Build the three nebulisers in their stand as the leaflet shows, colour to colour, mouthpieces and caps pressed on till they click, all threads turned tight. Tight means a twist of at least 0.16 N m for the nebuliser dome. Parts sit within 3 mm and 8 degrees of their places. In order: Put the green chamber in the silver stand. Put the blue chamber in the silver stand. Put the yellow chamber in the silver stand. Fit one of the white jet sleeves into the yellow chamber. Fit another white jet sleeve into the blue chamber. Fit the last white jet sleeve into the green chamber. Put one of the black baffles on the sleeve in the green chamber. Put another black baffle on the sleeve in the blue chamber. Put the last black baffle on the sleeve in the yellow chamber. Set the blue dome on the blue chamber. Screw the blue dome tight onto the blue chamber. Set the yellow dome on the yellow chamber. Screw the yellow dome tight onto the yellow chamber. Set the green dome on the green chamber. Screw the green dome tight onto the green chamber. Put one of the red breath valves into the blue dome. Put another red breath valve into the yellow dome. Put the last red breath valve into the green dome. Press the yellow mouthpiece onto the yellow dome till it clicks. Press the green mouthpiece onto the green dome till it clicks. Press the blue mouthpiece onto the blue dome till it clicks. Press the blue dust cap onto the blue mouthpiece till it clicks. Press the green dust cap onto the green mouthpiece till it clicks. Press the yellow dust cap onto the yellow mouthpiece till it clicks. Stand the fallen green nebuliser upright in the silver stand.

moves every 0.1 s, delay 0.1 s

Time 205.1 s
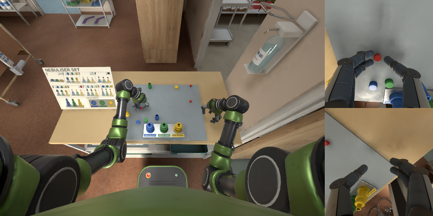C561 R569682337500600501570501428051t500465645i512533646m488533647e554656248 L460701363497600500600503495021t500520645i512481647m488481647e443650277 E500560

Lt500495498i500505498m500505498
Lt500496500i500505500m500505500
Lt500497501i500503501m500503501
Lt500501501i500503501m500503501
L499500499t500500499i500500499m500500499
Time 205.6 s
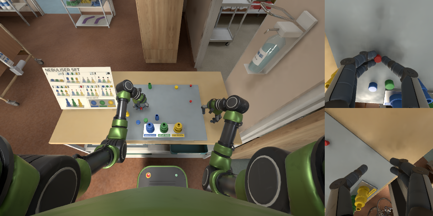C561 R569682337500600501570501428051t500465645i512533646m488533647e554656248 L460701363497600500600503495010t500514645i512487646m488487646e443650277 E500560

Lt500496498i500502498m500502498
Lt500492497i500504498m500504498
hold
Li500505499m500505499
Li500506498m500506498
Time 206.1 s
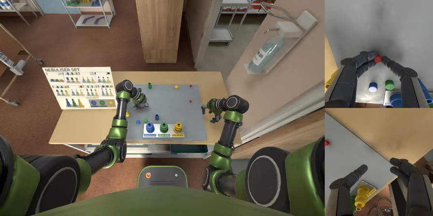C561 R569682337500600501570501428051t500465645i512533646m488533647e554656248 L459702363497600500600503495008t500513644i512487646m488487646e443650277 E500560

hold
hold
L500491499500499500500
L501481498
L503465493500498500500
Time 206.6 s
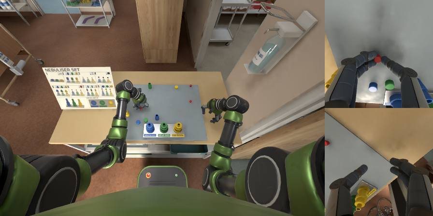C561 R569682337500600501570501428051t500465645i512533646m488533647e554656248 L459701363497600500600503495008t500513644i512488646m488488646e443650277 E500560

L506454486
L512449474500497501500
L517452462500497501500
L523460451500497501500
L525469443499497500500
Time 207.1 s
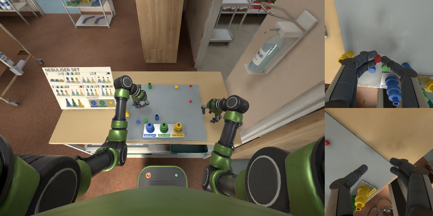C561 R569682337500600500570501428051t500465645i512533646m488533647e554656248 L463685356496600501600504498008t500513644i512488646m488488646e444652273 E500560

L528477439499497500500
L528483438499497500500
L526489443500497500500
L522494450500497500500
L516500462500497500500
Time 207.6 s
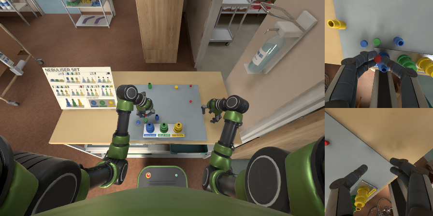C561 R569682337500600501570501428051t500465645i512533646m488533647e554656248 L473675334495600500600505502008t500513644i512488646m488488646e445656256 E500560

L511504474499497500500
L506505486
L503503493
L501501497
hold
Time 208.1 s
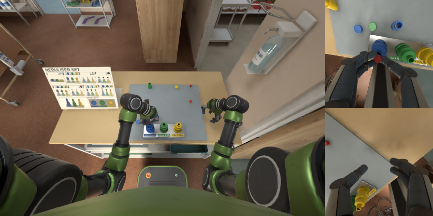C561 R569682337500600501570501428051t500465645i512533646m488533647e554656248 L478676324495600500600505506008t500513644i512488646m488488646e443656248 E500560

hold
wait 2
L499501499
L499503499
L499506499
L499507499
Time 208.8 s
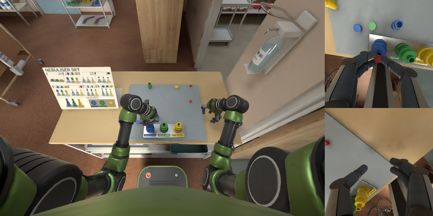C561 R569682337500600501570501428051t500465645i512533646m488533647e554656248 L478677324495600499600505506008t500513644i512488646m488488646e443657247 E500560

L500507499
L500507499
L500508499
hold
L499504499
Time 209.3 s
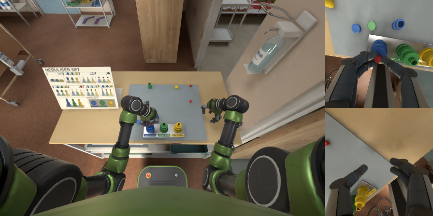C561 R569682337500600501570501428051t500465645i512533646m488533647e554656248 L478680324495600499600505506008t500513644i512488646m488488646e443657246 E500560

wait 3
Lt500497499i500503499m500503499
Lt500500501i500500501m500500501
Lt500502500i500498500m500498500
Lt500503500i500497500m500497500
hold
hold
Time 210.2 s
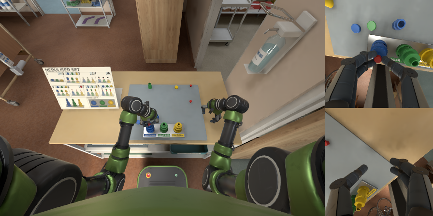C561 R569682337500600501570501428051t500465645i512533646m488533647e554656248 L478681324495600499600505506011t500515645i512487646m488486646e443657246 E500560

hold
hold
R498498503500499500500t500505500i500496500m500495500 L500494499t500502500i500497500m500497500
R494497510500498500500 L498486500501498500500
R489498522500496499500i500495500m500495500 L489478502501494500500t500508500i500492500m500492500
R482500535500494499500t500505500i500496500m500495500 L472473506500489499500i500492500m500493500
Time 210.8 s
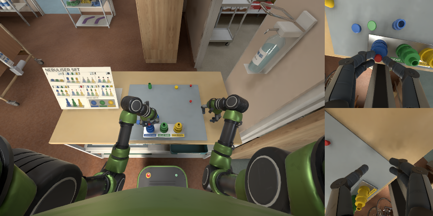C561 R569682338500600500570501429045t500468645i512531646m488530647e555656249 L478679324495600500600505506017t500517645i512483646m488483646e443657246 E500560

R477503547499493499500t500505500i500496500m500495500 L455473510500485499500t500507501m500494501
R472506555499493499500t500504499m500496499 L442477513500481499500
R470507560499492499500t500516495i500487497m500487496 L434482514501478499500i500498501
R469507561500492499500t500505499i500497500m500496499 L431486514501476499500m500499500
R470507558500492499500t500513496i500490497m500489497 L429488514501475499500
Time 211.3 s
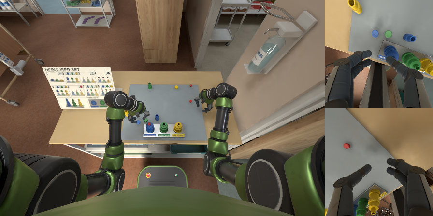C561 R560683356501600499577498436030t500476644i512524646m488523646e557654265 L461670328497600499596503527033t500525645i512475646m488476647e442656248 E500560

R473506552500493499500t500492503i500505502m500506502 L429490515501474499500
R478506542500493500500 L432491514500475499500
R484506530501494500500i500506502 L438493513500476499500
R490505519501495500500t500496501 L449495510500478500500
L462498507501480500500
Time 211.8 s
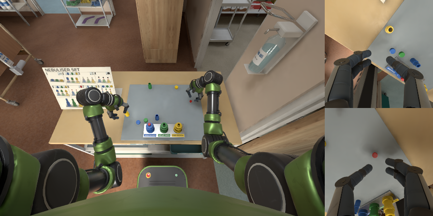C561 R550686376502600498583497444031t500475645i512524647m488523646e556648283 L435666334500600499582500558033t500525646i512475647m488475647e440656253 E500560

L476499504501485500500
L487500501
hold
hold
hold
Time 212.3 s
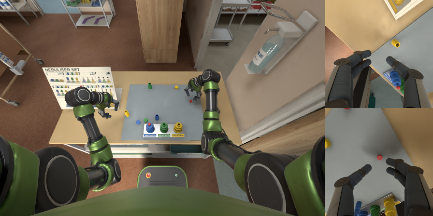C561 R549687379503600499584497446033t500475646i512524647m488524646e556647285 L424666336501600500569499572033t500525646i512475647m488475647e438656255 E500560

hold
R501508500t500501500i500499500m500499500
R502517500
R502528500
R502534500t500504500i500496500m500496500
R501532500t500505500i500495500m500495500
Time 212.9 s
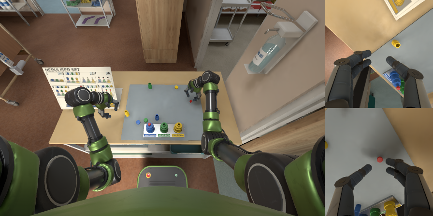C561 R549692379503600499584497446031t500475645i512524647m488524646e556647285 L424666336501600500569500572033t500525646i512475647m488475647e438656255 E500560

R501526499t500505500i500495500
Rt500505500i500495500m500495500
R500507498t500505500i500495500m500495500
Rt500502500i500499500m500499500
R500501499t500504499i500497499m500498499
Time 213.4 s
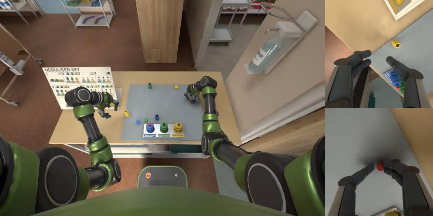C561 R550701379503600499584497446018t500482645i512517647m488517646e556647284 L424666336501600500569500572033t500525646i512475647m488475647e438656254 E500560

Rt500503500i500497500m500497500
Rt500505500i500495500m500496500
hold
Rt500501500i500500499m500501500
R500499499t500503498i500499499m500498499
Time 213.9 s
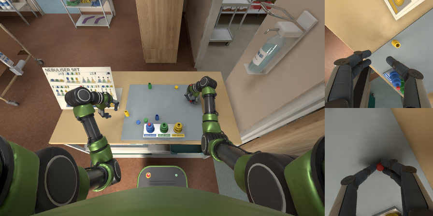C561 R550701379503600499584497446010t500486646i512513647m488515647e556647284 L424666336501600500569500572033t500525646i512475647m488475647e438656255 E500560

Rt500506497i500496498m500495498
Rm500494498
Ri500495499m500494498
Rt500503499i500497499m500495498
Rt500504499
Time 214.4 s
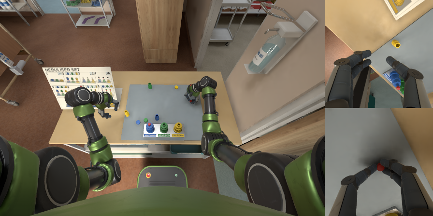C561 R550701379503600499584497446008t500488644i512512646m488514646e556647284 L424666336501600500569500572033t500525646i512475647m488475647e438656255 E500560

hold
hold
R500490498
R499479497
R495464489
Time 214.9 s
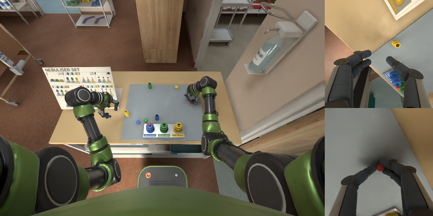C561 R550701379503600499584497446008t500488645i512511646m488514646e556647284 L424666336501600500569500572033t500525646i512475647m488475647e438656255 E500560

R490454480
R484452466
R478455454t500505498m500495499
R473464444499500499500t500506497i500497499m500494498
R470472439t500507497i500496499m500493498
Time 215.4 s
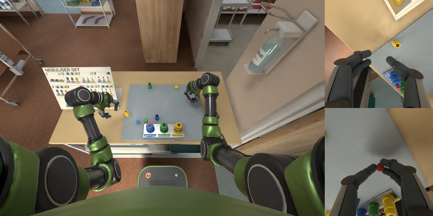C561 R545685370503600499584497446008t500488645i512511646m488514646e555650277 L424666336501600500569500572033t500525646i512475647m488475647e438656254 E500560

R468479435
R468485434
R467488433
R468490434
R470493438
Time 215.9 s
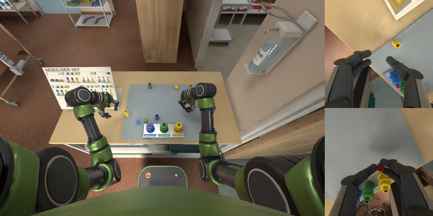C561 R533676346504600499584496446007t500488644i512511646m488514646e552655258 L424666336501600500569500572033t500525646i512475647m488475647e438656255 E500560

R474497445
R480502459
R487505473t500503499i500498499m500494498
R493505485
R497504492
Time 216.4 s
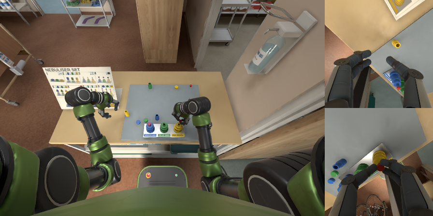C561 R523675326504600499584496446007t500488644i512511646m488514646e553657242 L424666336501600500569500572033t500525646i512475647m488475647e438656255 E500560

Rt500504499
hold
hold
hold
hold
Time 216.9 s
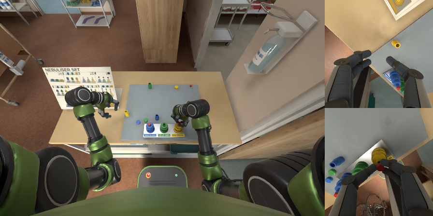C561 R522677324504600498584496446008t500487645i512511646m488514646e554657240 L424666336501600500569500572033t500525646i512475647m488475647e438656255 E500560

R500500499500500499500
R499502499499500499500i500499500
R499504499
R500505499
R500506499
R501507499
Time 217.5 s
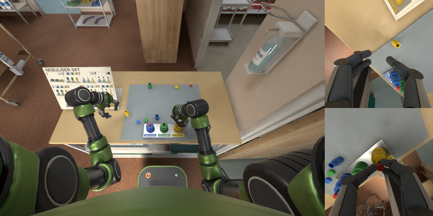C561 R522678324504600497584495446008t500488645i512512646m488514646e554657240 L424666336501600500569500572033t500525646i512475647m488475647e438656255 E500560

R500508499
R500506499
hold
hold
Rt500505498i500498499m500493497
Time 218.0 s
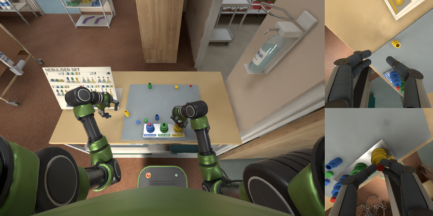C561 R522680324504600497584495446008t500488645i512512646m488514646e554656239 L424666336501600500569500572033t500525646i512475647m488475647e438656255 E500560

R501500499
hold
Rm500494498
hold
Rt500504499i500499500m500496499
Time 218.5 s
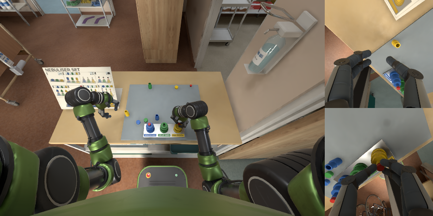C561 R522680324504600497584495446008t500488645i512511646m488513646e554656239 L424666336501600500569500572033t500525646i512475647m488475647e438656255 E500560

Rt500501500m500499500
Rt500499500i500501500m500501500
Rt500498500i500502500m500502500
Rt500497500i500504500m500503500
Rt500497500
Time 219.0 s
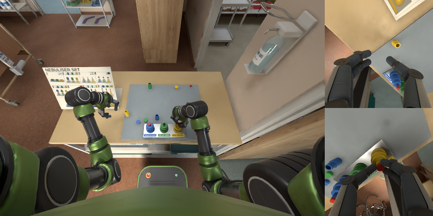C561 R522680324504600497584495446010t500486645i512512646m488515646e554656239 L424666336501600500569500572033t500525646i512475647m488475647e438656255 E500560

hold
Rt500498500i500502500m500500499
R500498500t500495500i500504500m500502500
R501491502500501500500i500504500m500503500
R504484509500503500500t500495500i500505500m500505500
R510484526500506500500t500494500i500507500m500506500
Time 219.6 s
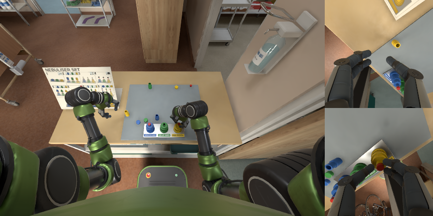C561 R522680325504600497584495446021t500480645i512518646m488518646e554657239 L424666336501600500569500572033t500525646i512475647m488475647e438656255 E500560

R516489545500509500500
R521497559500511500500
R524503567500513500500
R525506570501515500500
R526507571501516500500
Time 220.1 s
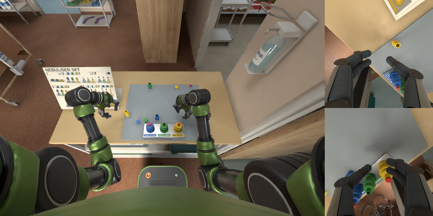C561 R528677342504600496577495436033t500475645i512525646m488524646e551656255 L424666336501600500569500572033t500525646i512475647m488475647e438656255 E500560

R526507570502517500500
R526508570502518500500
R526508571502518500500
R526508571501518500500
R526508571501518500500
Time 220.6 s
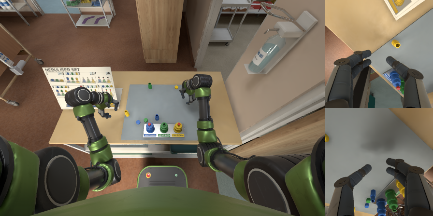C561 R538680370503600496560495420033t500474645i512525646m488524646e551651276 L424666336501600500569500572033t500525646i512475647m488475647e438656255 E500560

R526508571502518500500
R525508571502518500500
R525508569502517500500
R523507564502516500500
R520507556502514500500
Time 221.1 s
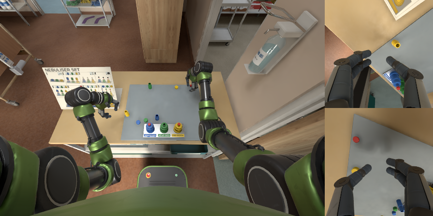C561 R548684399501600496539496408033t500474645i512525646m488524646e553638299 L424666336501600500569500572033t500525646i512475647m488475647e438656254 E500560

R515506542502513500500
R510506528502511500500
R505504515
R503502507501504500500
hold
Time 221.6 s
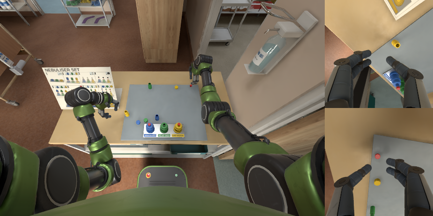C561 R554686415500600497523497403033t500474645i512525646m488524646e555625313 L424666335501600500569500572033t500525646i512475647m488475647e438656254 E500560

hold
hold
hold
hold
R500508499
R501517499t500504499i500498500m500498500
